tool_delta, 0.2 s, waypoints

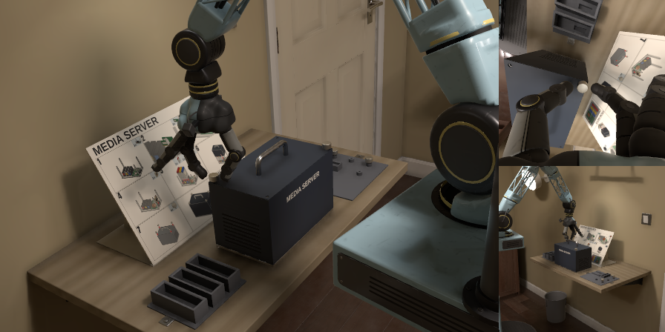R -125 592 1136, 0 100 0, -93 0 37, 32, tips 0 -28 176, 30 122 159, 0 27 178, -30 122 159. Base. Camera 796, -4 46 89, 100 8 0

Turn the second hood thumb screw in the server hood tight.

R499501500500500451499t500499500i500503497m500500500r500503497 B500500500
